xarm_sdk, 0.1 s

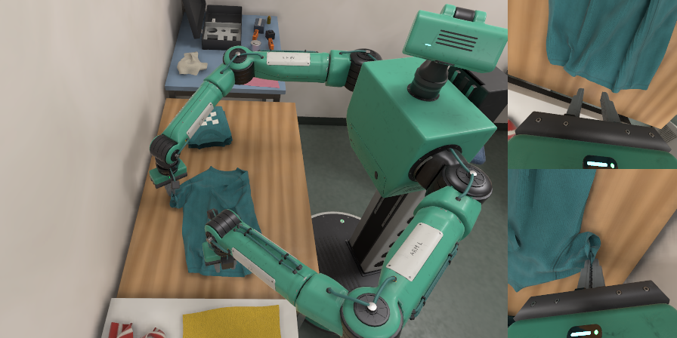R 740 -159 39, 6 0 -100, 94 35 5, 3. L 614 171 80, 0 0 -100, -100 1 0, 33. Base. Camera 684 582 999, -20 -62 -76, -97 25 5
right.set_servo_cartesian([740.4, -158.8, 39.0, 177.0, 1.0, 110.3])
right.set_gripper_position(21)
left.set_servo_cartesian([613.8, 170.8, 79.8, -179.9, 0.2, -90.7])
left.set_gripper_position(255)
base.move(0.0, 0.0, 0.0)

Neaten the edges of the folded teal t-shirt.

right.set_servo_cartesian([740.5, -162.5, 39.8, 177.0, 1.0, 110.3])
right.set_gripper_position(5)
left.set_servo_cartesian([646.8, 157.4, 79.7, -181.5, 0.1, -90.7])
